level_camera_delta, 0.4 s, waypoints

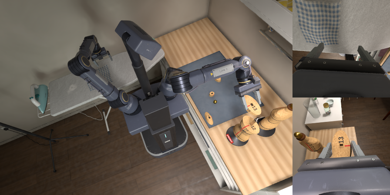R 391 861 356, 26 65 -72, -94 0 -34, 63. L -521 959 849, 0 100 0, 94 0 34, 110. Base. Camera 1260, -17 87 46, 98 19 0

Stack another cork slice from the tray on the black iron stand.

R523514436500499500496 L500500500 B500500500
